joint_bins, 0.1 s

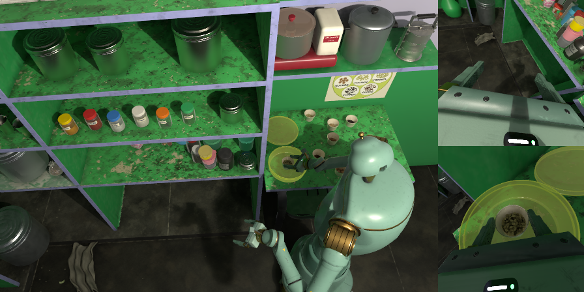R joints -14 33 -24 110 -13 -48 -104, 404 -285 65, 83 -8 -55, -10 -99 -2, 69. L joints -5 42 -23 126 15 -67 -113, 435 273 173, 82 0 -57, 0 -100 0, 110. Torso joints 509. Base. Camera 146 817 1800, 32 -48 -82, -87 -49 -6

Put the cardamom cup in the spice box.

128 128 128 128 128 128 128 146 128 128 128 128 128 128 128 255 128 128 128 128
